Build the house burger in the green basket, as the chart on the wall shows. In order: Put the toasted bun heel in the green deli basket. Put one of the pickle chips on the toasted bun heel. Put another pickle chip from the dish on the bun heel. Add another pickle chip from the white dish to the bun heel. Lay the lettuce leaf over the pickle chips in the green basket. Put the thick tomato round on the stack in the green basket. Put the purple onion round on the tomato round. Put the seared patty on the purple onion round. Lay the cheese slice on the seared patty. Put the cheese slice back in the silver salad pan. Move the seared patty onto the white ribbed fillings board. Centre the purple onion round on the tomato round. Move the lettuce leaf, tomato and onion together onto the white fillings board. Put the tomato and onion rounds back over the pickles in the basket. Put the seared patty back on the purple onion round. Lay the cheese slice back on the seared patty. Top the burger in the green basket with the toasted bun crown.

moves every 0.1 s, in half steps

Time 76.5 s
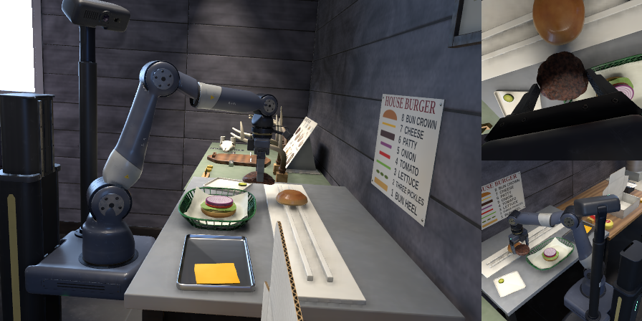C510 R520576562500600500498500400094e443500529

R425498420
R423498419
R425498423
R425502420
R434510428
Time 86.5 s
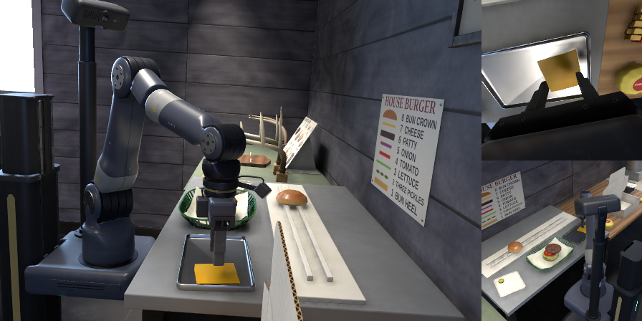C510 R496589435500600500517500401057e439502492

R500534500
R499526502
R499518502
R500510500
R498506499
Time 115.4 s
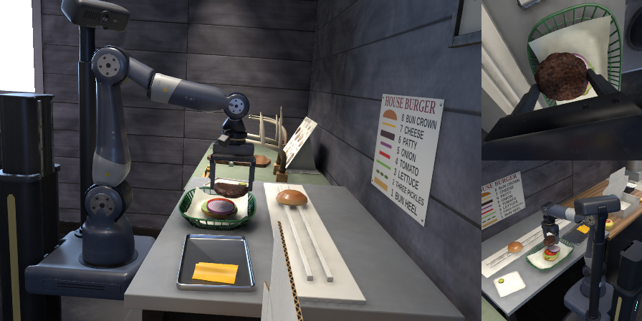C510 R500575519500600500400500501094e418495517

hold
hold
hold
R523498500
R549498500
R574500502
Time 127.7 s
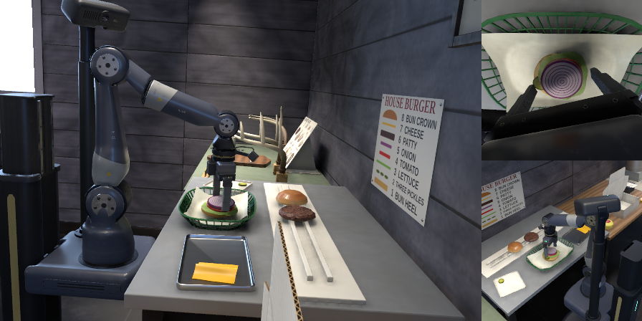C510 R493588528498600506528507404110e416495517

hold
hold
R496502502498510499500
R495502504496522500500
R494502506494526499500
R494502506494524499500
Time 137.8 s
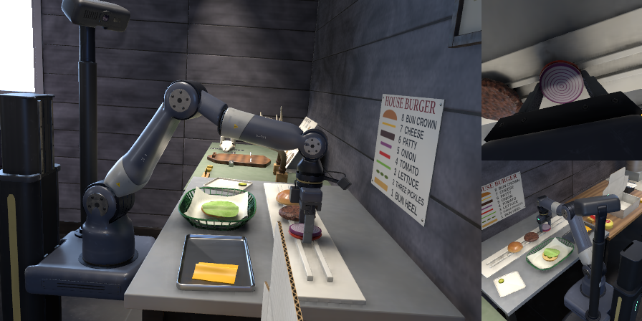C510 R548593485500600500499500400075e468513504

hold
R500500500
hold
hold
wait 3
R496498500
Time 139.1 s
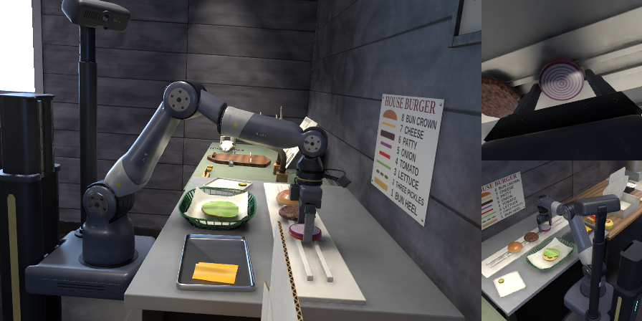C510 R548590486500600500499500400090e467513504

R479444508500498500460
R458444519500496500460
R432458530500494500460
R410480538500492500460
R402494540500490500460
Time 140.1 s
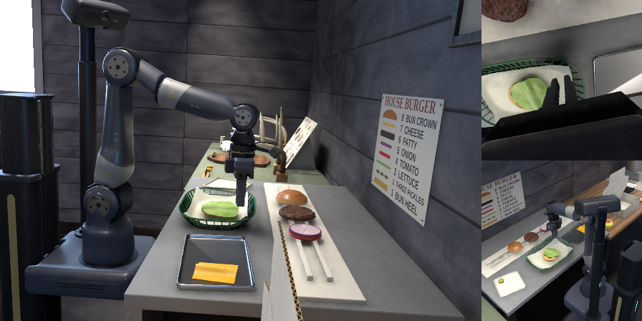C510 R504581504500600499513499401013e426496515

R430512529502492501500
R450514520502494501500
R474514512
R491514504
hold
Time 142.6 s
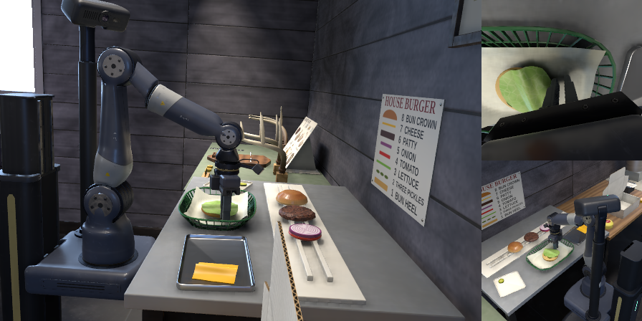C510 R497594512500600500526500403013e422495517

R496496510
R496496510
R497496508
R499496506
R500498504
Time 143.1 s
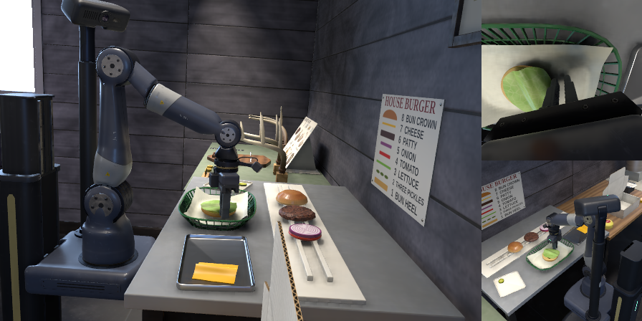C510 R496593515500600500526500403013e421495517

hold
hold
hold
R501498494
R503496488
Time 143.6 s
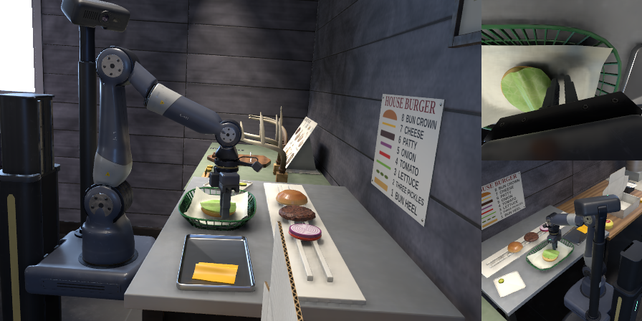C510 R497593514500600500526500403013e421495517

R502486485
R502474485
R501460491
R499456497
R498470499
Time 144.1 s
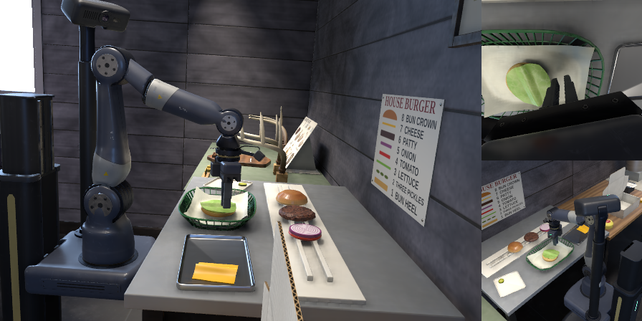C510 R497584512500600500526500403013e418495517

hold
hold
hold
hold
R518488490500504500540
R540476478500506500540
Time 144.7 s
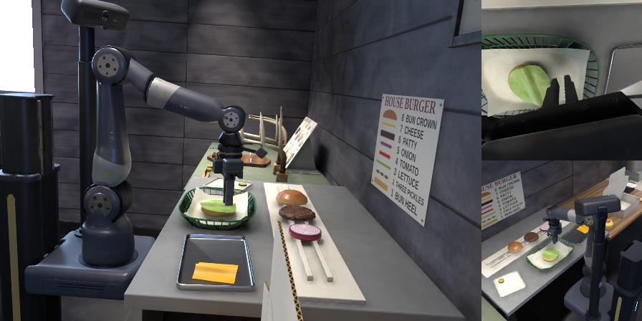C510 R500582510500600500524500403018e419495517

R567476464500510500540
R584482456500514500540
R592490451500514500540
R594494448500514500540
R594498448498516499540
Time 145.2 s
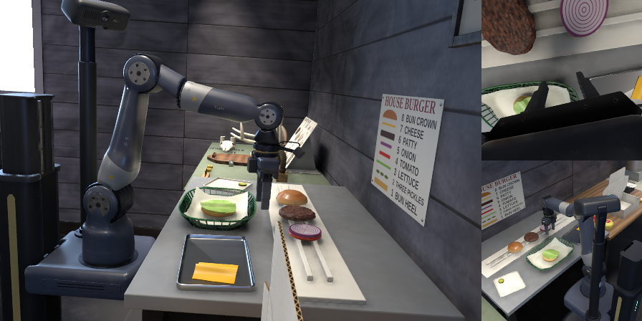C510 R521579499500600500514501401058e440499513

R596498449498516499538
R593500449498514499500
R586502452500512500500
R564502465501510498500
R543502477499508497500
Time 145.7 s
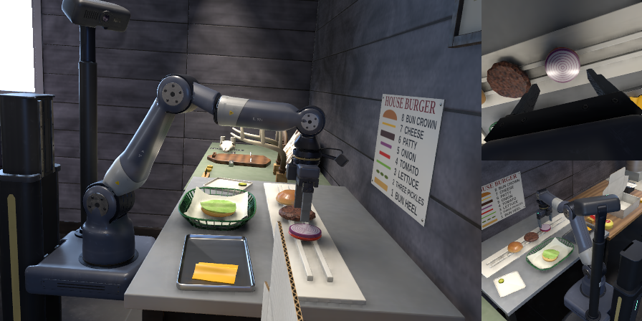C510 R546579486499600500500500400096e463510506

R521504489
R508508495
hold
hold
hold
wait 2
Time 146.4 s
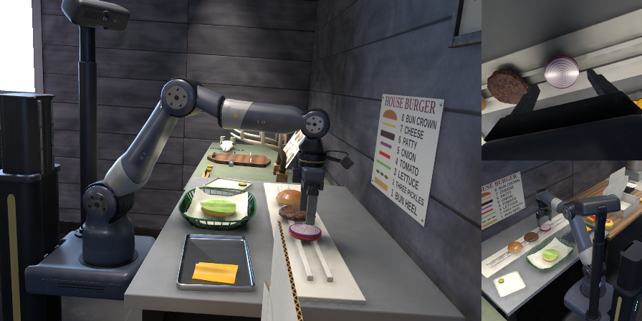C510 R548581485500600500499500400096e466512505

R497498501
hold
R497498501
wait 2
R497518501
R498540499
R498546499
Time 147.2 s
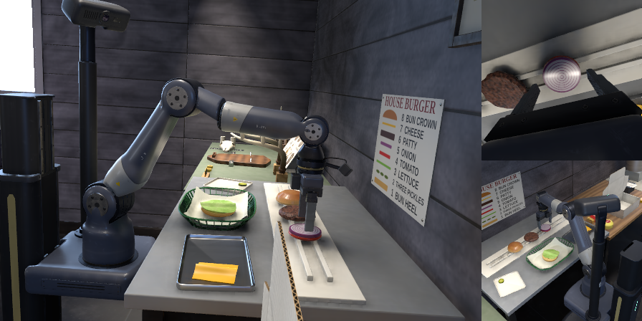C510 R548586486500600500499500400096e466512505

R498542499
R497532501
R497520501
R499510502
R500506500
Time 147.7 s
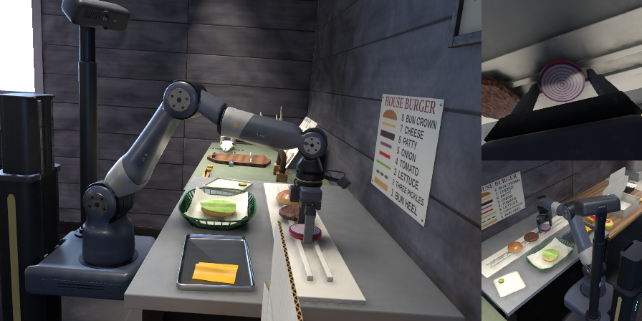C510 R548593486500600500499500400096e467513504

hold
hold
R497498501500500500474
hold
hold
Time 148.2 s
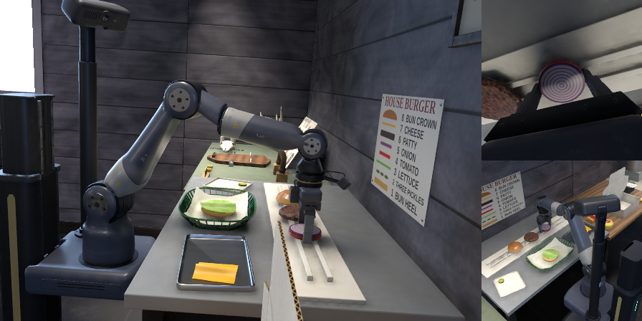C510 R548593486500600500499500400080e467513504

hold
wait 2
R498500499
hold
R498496499
R498484499
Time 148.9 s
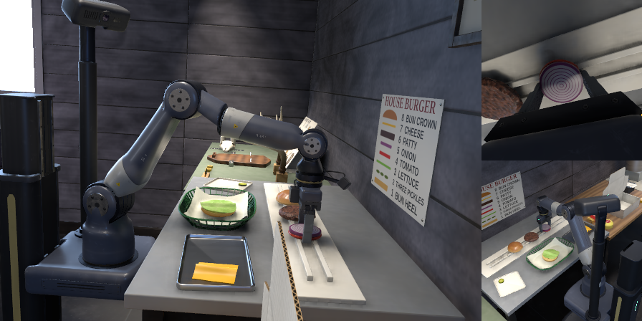C510 R548593486500600500499500400074e467513504

R497468501
R493446503
R488432509
R476448520
R466474528
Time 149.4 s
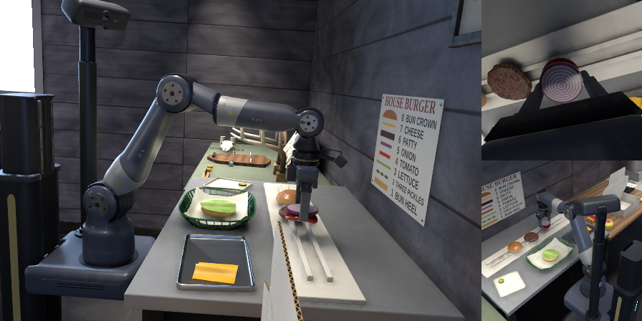C510 R544580489500600500499500400074e463509506

R474492519
hold
hold
hold
hold
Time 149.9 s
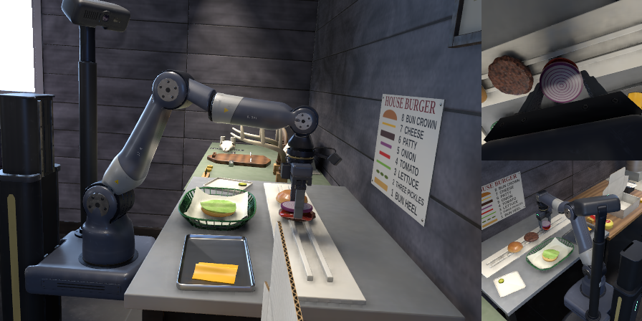C510 R542580490500600500499500400074e460507507

R482500514
R462500531
R444496545
R432498557
R423498563
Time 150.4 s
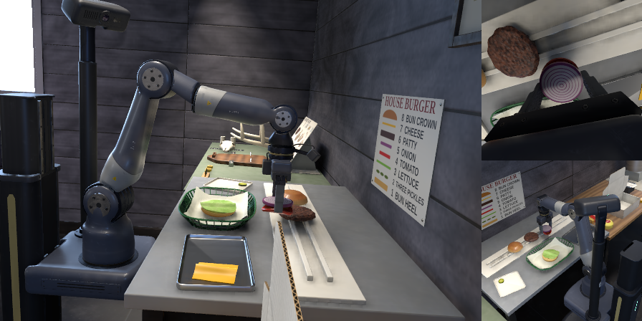C510 R529580501500600500499500400074e449502512

R423498563
R423498563
R423498563
R423498563
R426500562
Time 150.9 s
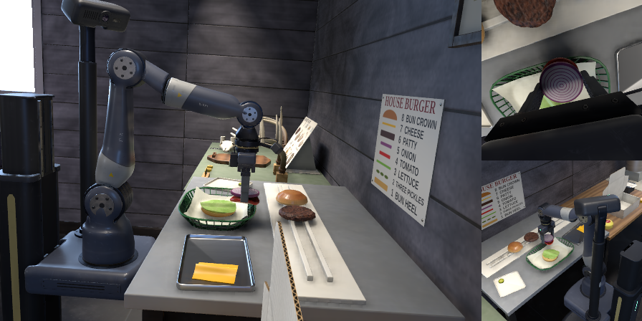C510 R507580519500600499499499400074e428496517

R426504562
R428506559
R438512551
R449518541
R471520524
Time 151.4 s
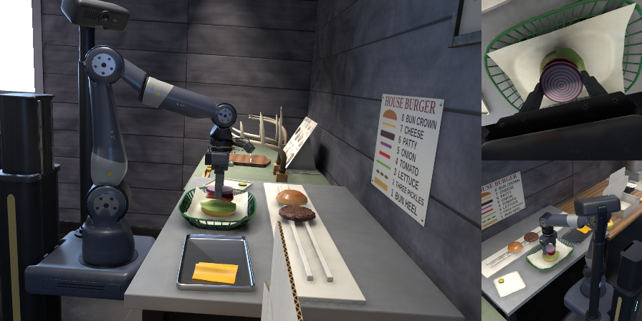C510 R490583533500600499499499400074e413495517

R488516509
R499508502
R500502500
hold
hold
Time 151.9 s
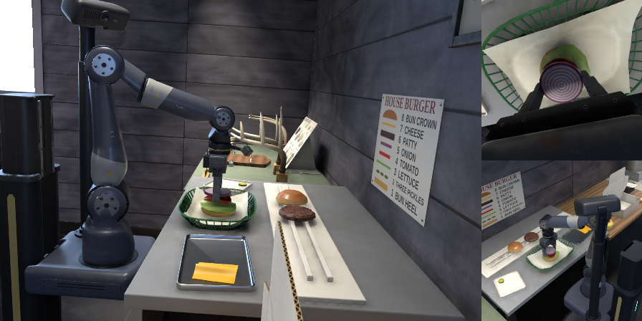C510 R490585533500600500499500400074e413495517

hold
hold
R501500498
hold
hold
hold
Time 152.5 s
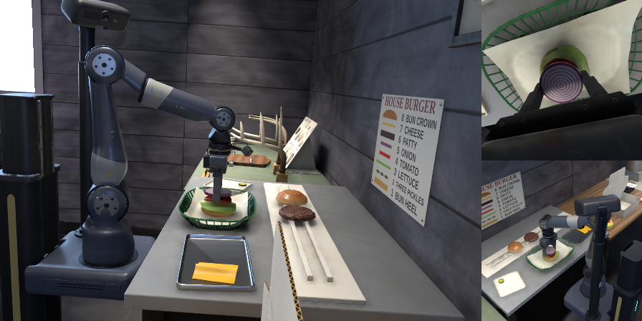C510 R490585533500600500499500400074e413495517

R501510498
R498518499
R498516499
R500510500501500498510
R501508498500500500503
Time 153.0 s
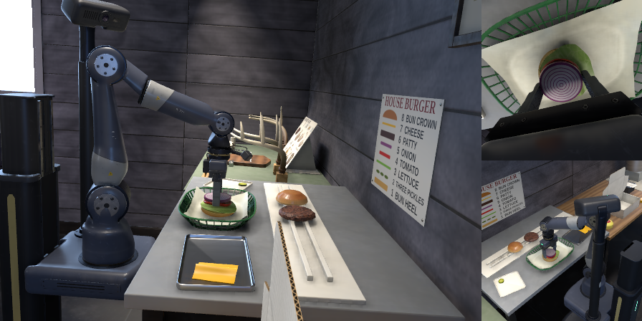C510 R490589533500600500499500400081e414495517

R501506498
R500506500
R498506499500500500513
hold
R500502500
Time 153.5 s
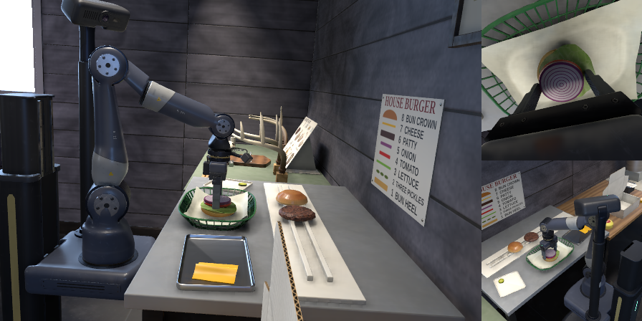C510 R490590533500600500499500400091e415495517

hold
hold
hold
hold
hold
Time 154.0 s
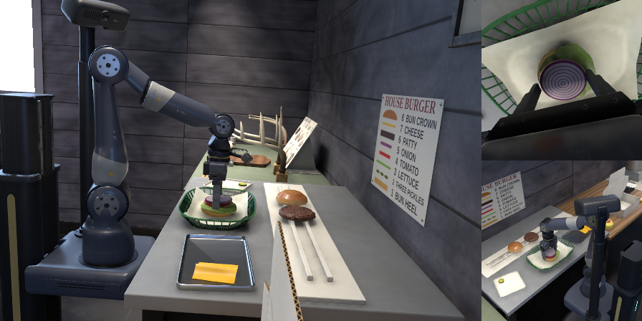C510 R490590533500600500499500400091e415495517

hold
hold
hold
hold
hold
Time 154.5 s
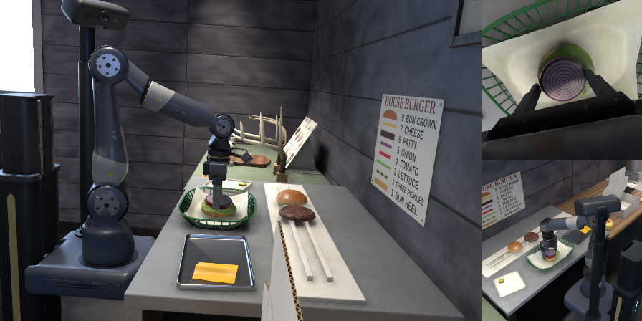C510 R490590533500600500499500400091e415495517

hold
hold
hold
hold
hold
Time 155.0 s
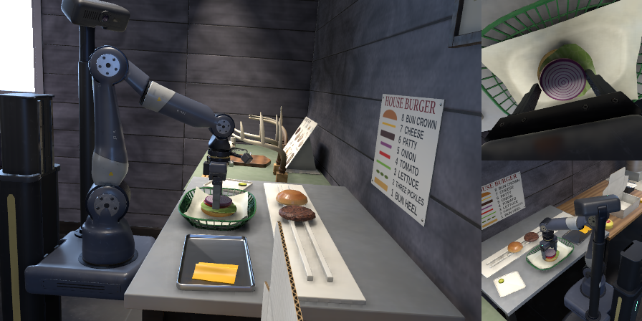C510 R490590533500600500499500400091e415495517

hold
hold
hold
hold
hold
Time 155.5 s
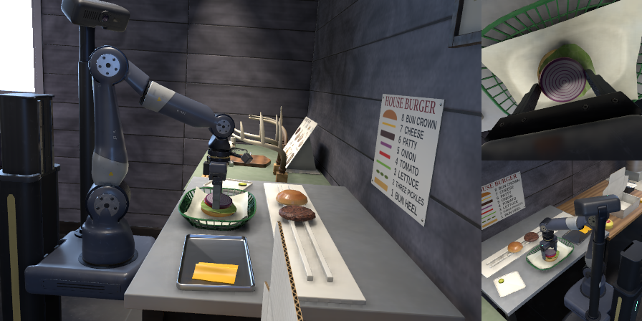C510 R490590533500600500499500400091e415495517

hold
hold
hold
hold
hold
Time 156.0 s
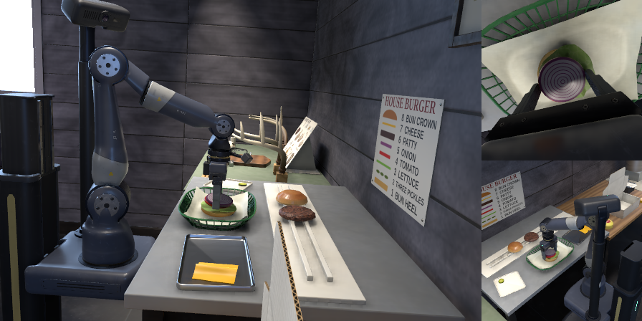C510 R490590533500600500499500400091e415495517

hold
hold
hold
hold
hold
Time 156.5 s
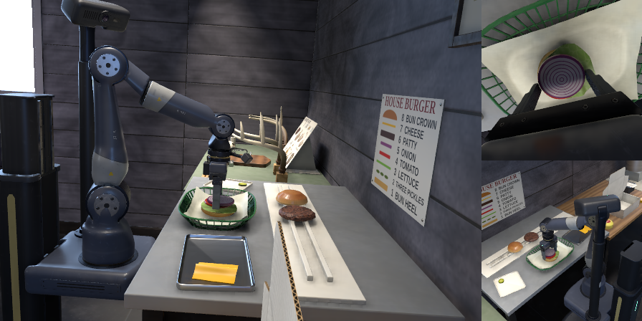C510 R490590533500600500499500400091e415495517

hold
hold
hold
hold
hold
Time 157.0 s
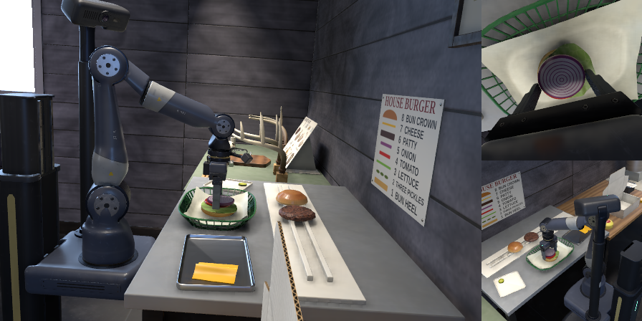C510 R490590533500600500499500400091e415495517

hold
hold
R499482497501500498519
R500464496
R511446493
R531438491
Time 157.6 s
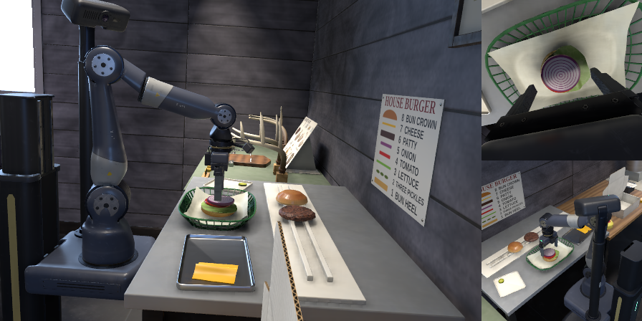C510 R492581532501600500499500400110e412495517

R562454484
R586476478
R599492477
R602498476
R599500477
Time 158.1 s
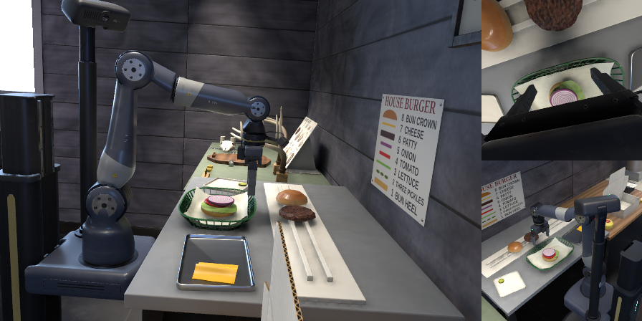C510 R514576528500600500499500400110e432497519

R599500477
R599500477
R596500478
R585502480
R569504484
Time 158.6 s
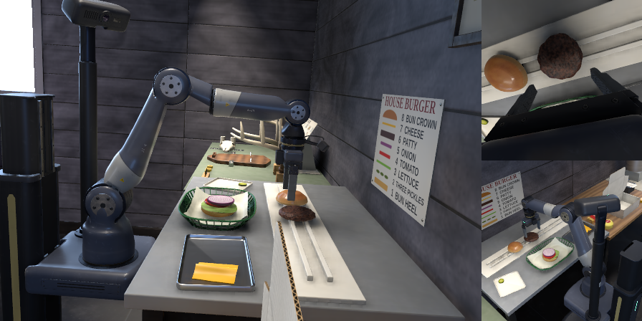C510 R543577522500600500499500400110e457505519

R545504488
R526504493
R511504497500500500500
R503504499
hold
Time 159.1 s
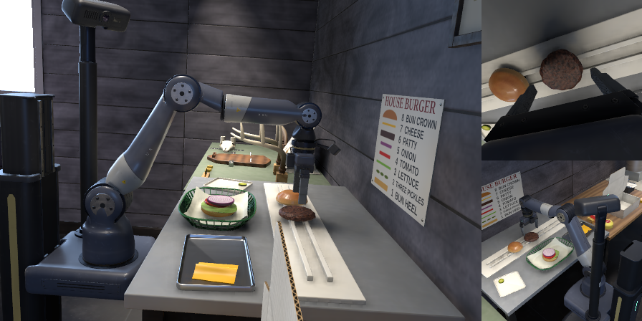C510 R548578521500600500499500400110e464509518

hold
hold
R498500499
hold
R496500500
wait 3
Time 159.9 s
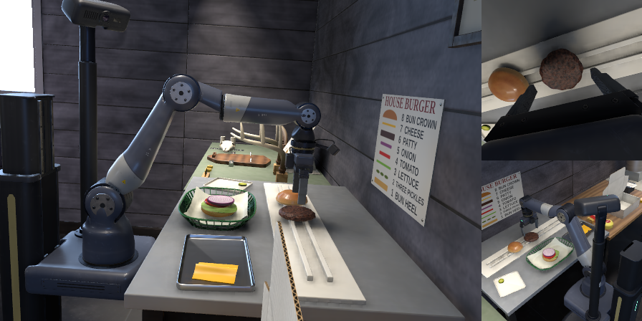C510 R548579521500600500499500400110e463509518

R497520501
R496542502
R496548502
R497542501
R498530499
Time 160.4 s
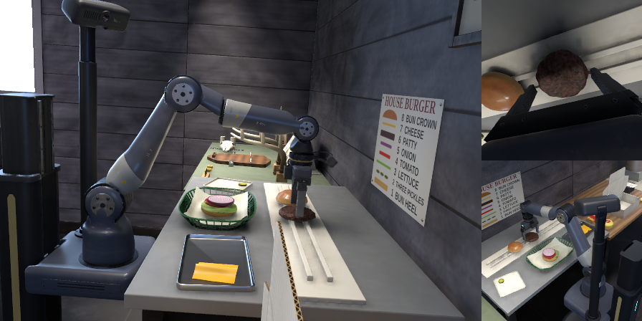C510 R547588521500600500499500400110e465510518

R498520499
R498514499
R498508499
hold
hold
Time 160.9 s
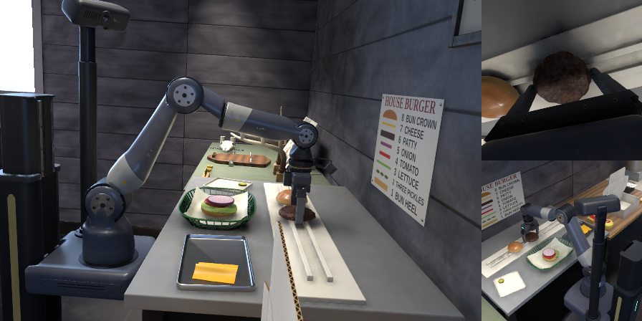C510 R547592521500600500499500400110e465511518

R498498499500500500484
hold
hold
hold
R498496499
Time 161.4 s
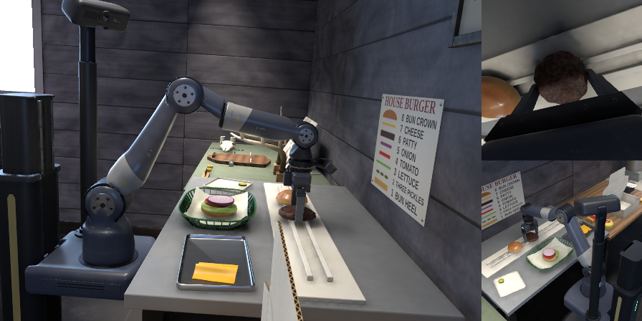C510 R547592521500600500499500400095e466511518

R498484499
R496466500
R493444500
R485430502
R468444506
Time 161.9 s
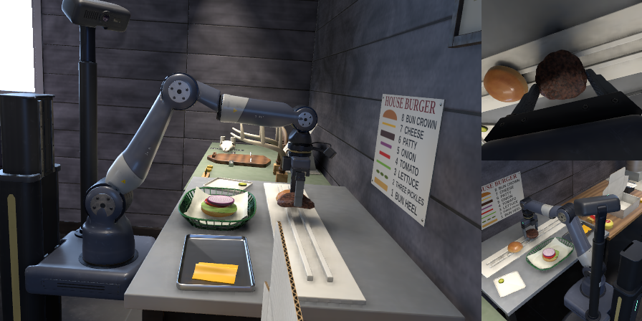C510 R545579522500600500499500400094e462508518

R457474509
R468490506
hold
hold
hold
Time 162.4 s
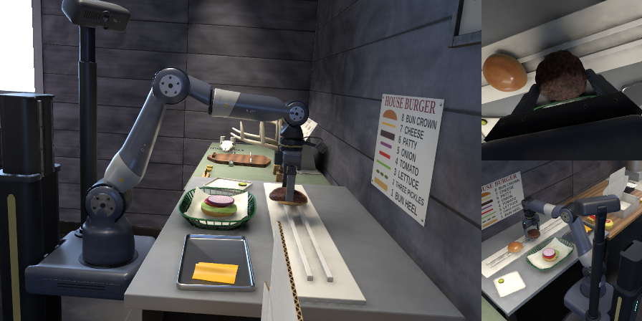C510 R540578523500600500499500400094e456505519

hold
hold
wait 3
R474496505
R446496511
R421496517
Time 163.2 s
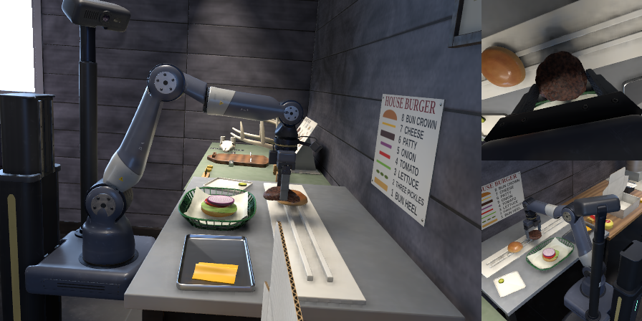C510 R534577524500600500499500400094e451503519

R410498519
R400498520
R397500521
R396500523500500500500
R399500522
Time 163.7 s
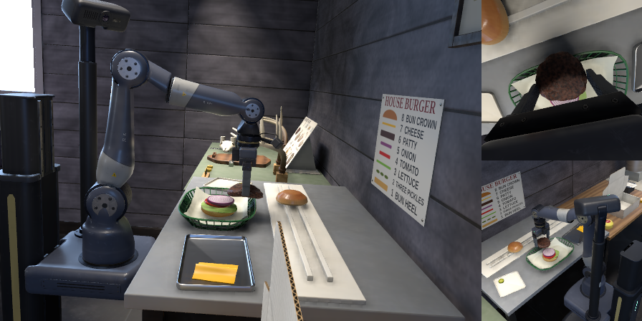C510 R508578530500600500499500400094e426496519

R411504518
R427508516
R451510510
R476510504
R490506501
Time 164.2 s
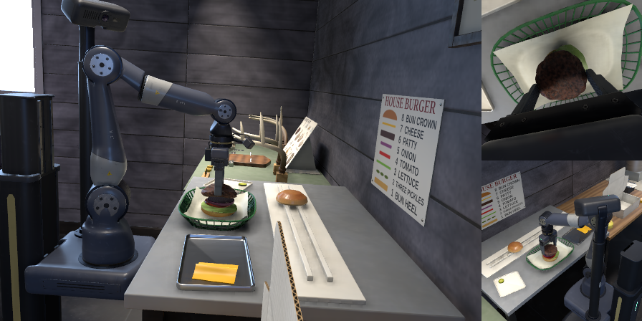C510 R491580533500600500499500400094e411495516

hold
hold
hold
hold
hold
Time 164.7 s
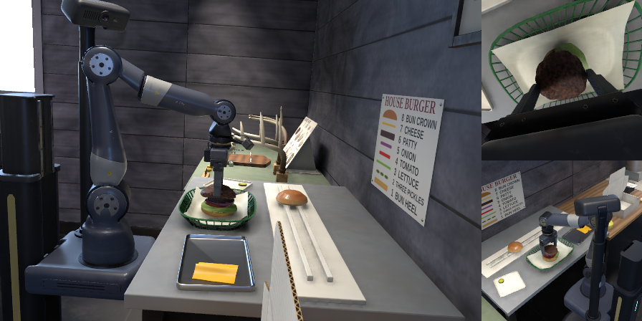C510 R490580533500600500499500400094e411495516

R503500499
hold
hold
hold
hold
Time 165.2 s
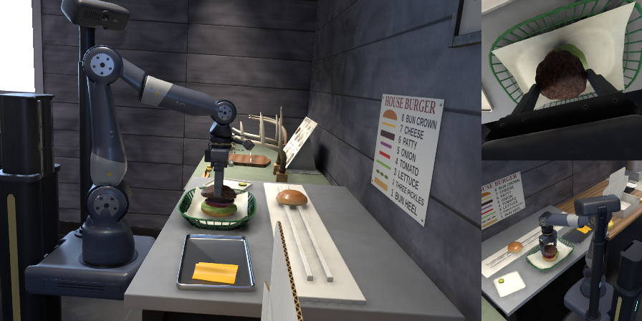C510 R491581533500600500499500400094e412495517

R498510499
R498520499
R500520500
R500514500
R499510497
